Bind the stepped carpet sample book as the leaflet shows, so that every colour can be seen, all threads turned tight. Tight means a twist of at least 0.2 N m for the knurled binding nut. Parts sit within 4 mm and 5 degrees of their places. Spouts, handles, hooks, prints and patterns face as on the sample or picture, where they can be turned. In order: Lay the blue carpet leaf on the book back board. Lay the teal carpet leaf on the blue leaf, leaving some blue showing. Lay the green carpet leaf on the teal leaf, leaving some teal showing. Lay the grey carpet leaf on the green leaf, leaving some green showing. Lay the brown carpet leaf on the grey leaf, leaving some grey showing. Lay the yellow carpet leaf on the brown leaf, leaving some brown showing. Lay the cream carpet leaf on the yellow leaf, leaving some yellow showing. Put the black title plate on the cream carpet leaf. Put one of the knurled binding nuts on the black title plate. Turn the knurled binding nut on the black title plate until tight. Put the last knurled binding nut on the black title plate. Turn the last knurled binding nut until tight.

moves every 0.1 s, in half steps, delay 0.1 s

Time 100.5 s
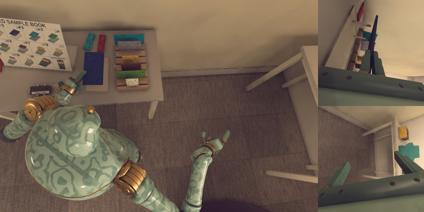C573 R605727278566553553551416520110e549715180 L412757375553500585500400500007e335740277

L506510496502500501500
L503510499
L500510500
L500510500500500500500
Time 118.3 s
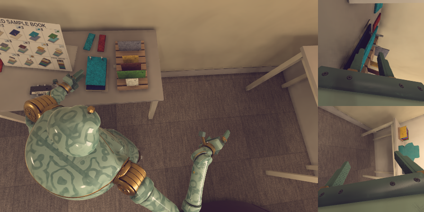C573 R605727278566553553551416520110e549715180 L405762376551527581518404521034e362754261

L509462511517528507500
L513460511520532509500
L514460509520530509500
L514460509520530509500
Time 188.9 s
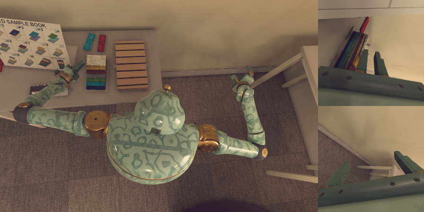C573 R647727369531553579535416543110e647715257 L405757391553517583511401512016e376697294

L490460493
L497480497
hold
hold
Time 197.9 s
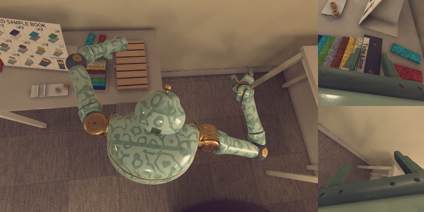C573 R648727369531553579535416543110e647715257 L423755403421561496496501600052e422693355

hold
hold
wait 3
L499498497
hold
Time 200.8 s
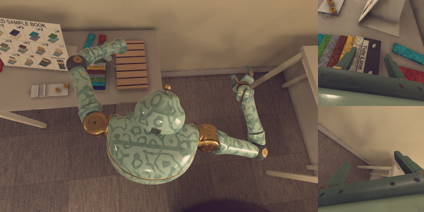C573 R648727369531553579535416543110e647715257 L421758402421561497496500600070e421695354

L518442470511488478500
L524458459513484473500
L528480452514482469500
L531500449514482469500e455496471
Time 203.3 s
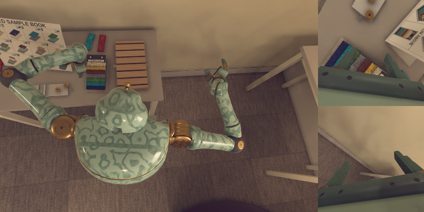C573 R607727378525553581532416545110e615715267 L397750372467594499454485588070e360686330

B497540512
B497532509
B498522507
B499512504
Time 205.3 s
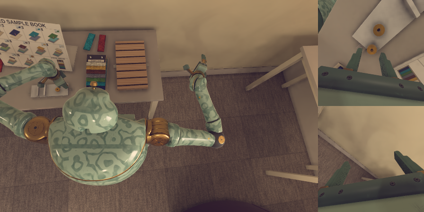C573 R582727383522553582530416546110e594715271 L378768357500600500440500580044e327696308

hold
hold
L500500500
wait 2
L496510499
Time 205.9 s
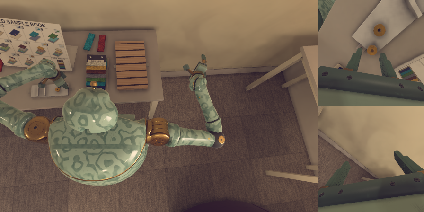C573 R582727383522553582530416546110e594715271 L378768357500600500440500580044e327697308

L494522500
L496528501
L500526500
L500514500
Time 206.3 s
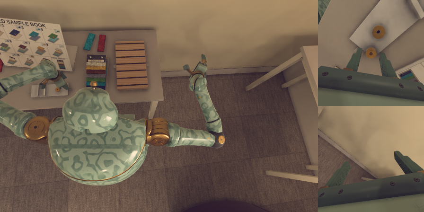C573 R582727383522553582530416546110e594715271 L377772357500600500440500580044e327698309

L500504500
hold
hold
L499498497500500500460
L499498497500500500460
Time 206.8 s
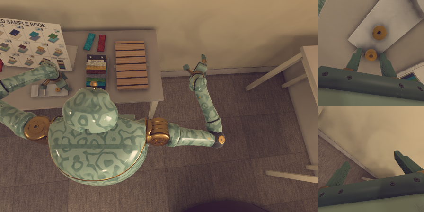C573 R582727383522553582530416546110e594715271 L377774357500600500440500580044e327699309

L500500500500500500465
hold
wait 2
L500496500
L503478503500498500500
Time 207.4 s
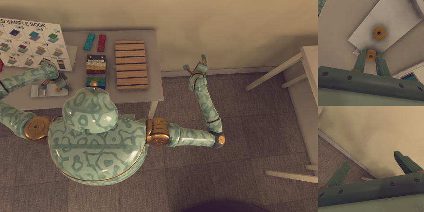C573 R582727383522553582530416546110e594715271 L377774357500600500440500580024e327699309

L510458509500494500500
L528440524500484500500
L544432539500476500500
L556430549500470500500
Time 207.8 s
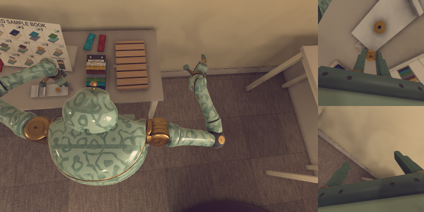C573 R582727383522553582530416546110e594715271 L380766359500600500435500576024e328696311

L562436556500468500500
L567444561500466500500e555460572
L570450562500466500500
L574458566500464500500
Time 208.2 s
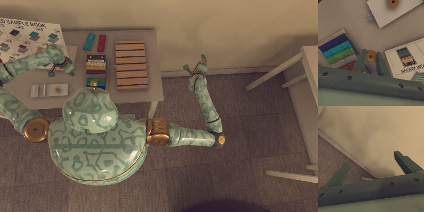C573 R582727383522553582530416546110e594715271 L393753372500600500419500558024e338689326

L575468566501464498500
L577480569501464498500
L576490571503464499500
L576504571502464501500
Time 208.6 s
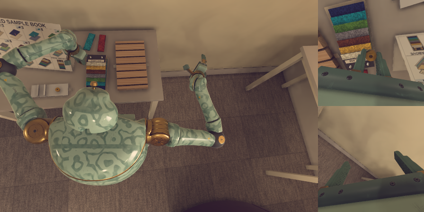C573 R582727383522553582530416546110e594715271 L409745387500600499406500534024e354683340

L577514569501464498500
L574528566503466499500
L565536561502470501500
L545540544502478501500
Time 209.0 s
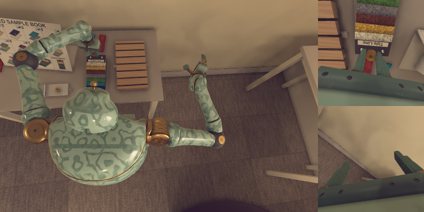C573 R582727383522553582530416546110e594715271 L425748402500600499400500508024e376684351

L528536526503486499500
L509524511
L501512503
hold
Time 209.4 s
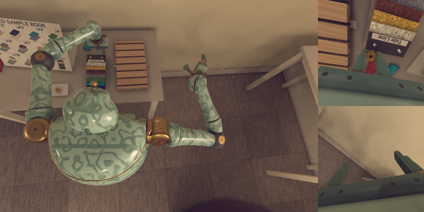C573 R582727383522553582530416546110e594715271 L433755408500600500400500496024e387689353

L498502499
hold
hold
hold
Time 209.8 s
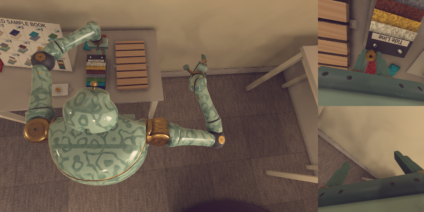C573 R582727383522553582530416546110e594715271 L433756409500600500400500496024e387690353

L495504488
L490508478
L490508478
L494508486
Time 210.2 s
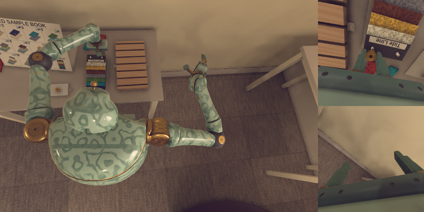C573 R582727383522553582530416546110e594715271 L431757406500600500400500496024e384690353

L498508493
L501508498
L500508500
L498508499
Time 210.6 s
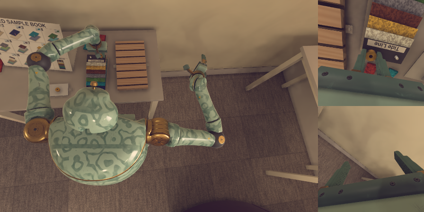C573 R582727383522553582530416546110e594715271 L431759405500600500400500496024e382690353

L501506498
L501506498
hold
hold
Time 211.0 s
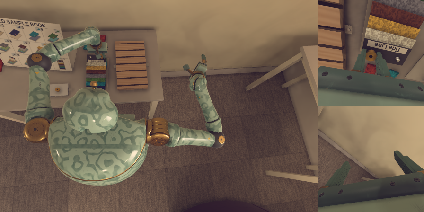C573 R582727383522553582530416546110e594715271 L431761405500600500400500496024e382691353

hold
R489502503496492499460 L498498499500522500500
R475504507494482498460 L498498499500548500500
R463506511490474499460 L498498499500574500500
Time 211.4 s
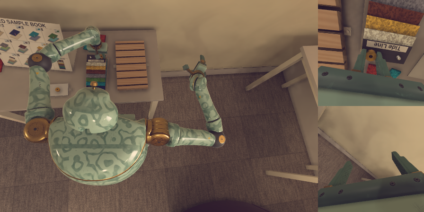C573 R580727384519554582527417549083e594714272 L431761405500600500400500508024e382692353

R454508513488468498460 L498498499501594498500
R450508511490466499460 L498498499503602499500
R447508508491464501469 L498498499503604499500e496514499
R446504506493462502500 L498498499502604501500
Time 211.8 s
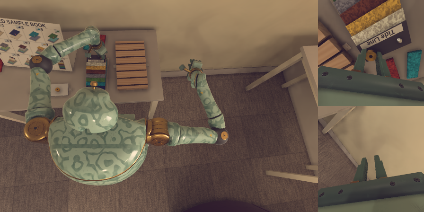C573 R570729386500561579513421560004e595709275 L431761405500600500429500570024e381696352

R444502503494462504500 L500498500502604501500
R443500501498464508500 L500498500503604499500
R441498500501464509500 L500498500503606499500
R440496498505464512500 L500498500502606501500
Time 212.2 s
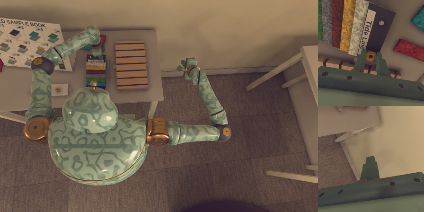C573 R558730387476563574499424565000e596703279 L430761405500600500499500600024e381700352

R439494495506466514500 L500498500502604501500
R439492493509468518500 L500498500503604499500
R437488493514470521500 L500498500503606499500
R439488493515476526500 L502498501503606499500e501510498
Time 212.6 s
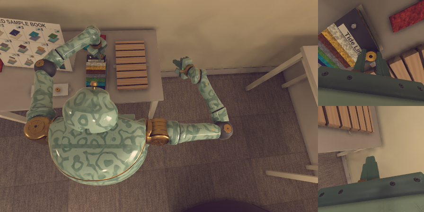C573 R545729387451555568492419559000e597700281 L431761405500600499571501571024e382704352

R441486494516480528500e499496508 L503498499503604499500
R444488497517486531500e496526507 L503498499503604497500
R446490497519492533500e489572501 L501498498503604497500
R444492497516496535500e482598498 L501498498503604499500
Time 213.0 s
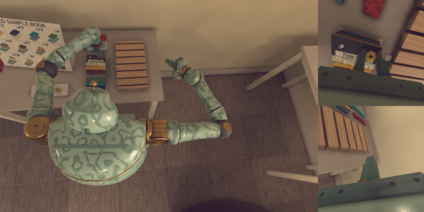C573 R532726386433534566503412547000e597701282 L431761405500600500600500499024e383707351

R446498497512502535500 L501498498503606499500
R441504500510506535500 L501498498503606499500
R437514499505510535500 L501498498503604499500
R425524497495512534500 L501498498502604501500
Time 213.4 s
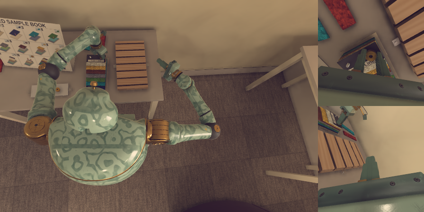C573 R520727386429510570527412539000e591721282 L431761405500600500570500428024e383711351

R422530496490512530500 L501498498502598501500
R449520496492508518500 L498498499503562499500
R482506496
hold
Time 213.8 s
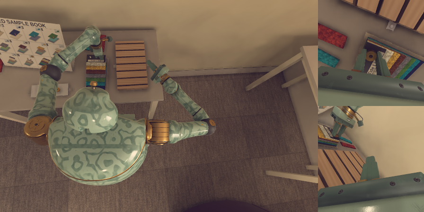C573 R507732386434501575545421541000e588727288 L431761405501600500520500402024e384713350

L501498498500500500500
hold
R501500498
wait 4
R501498498
hold
hold
R468512494494500504500 L501498498499484502514
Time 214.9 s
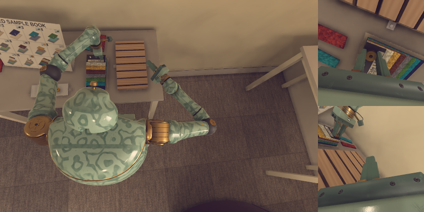C573 R507732386434501575545421541000e589726288 L431761405500600500520500402024e384713350

R438526491487500508500e496486553 L501498498499468502500
R424532488483502507500e487496561 L498498499500454500500
R411540484478498503500 L498500499498428499500
R402544477475494498500 L500498500498404499500
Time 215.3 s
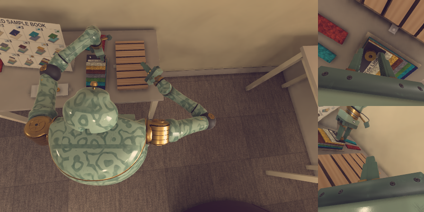C573 R496737385434504575549426547000e587725297 L431761405500600500540500409038e384713350

R397544473475490494500 L500498500500394500500
R396542471474486490500 L498500499500394500500
R394540470473482485500 L499500497498394499500
R392538470474480483500 L501498498498392499500
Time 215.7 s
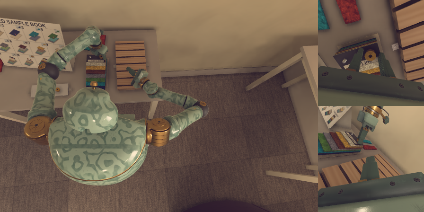C573 R474746380430519569543434562000e579726314 L431761405500600500592500461038e383710351

R392532472476478482500 L501498498498392499500
R393526472475478479500 L500498500498394499500e498474506
R395518475473480481500 L500498500498394499500
R400516477472482483500 L500498500497392501500
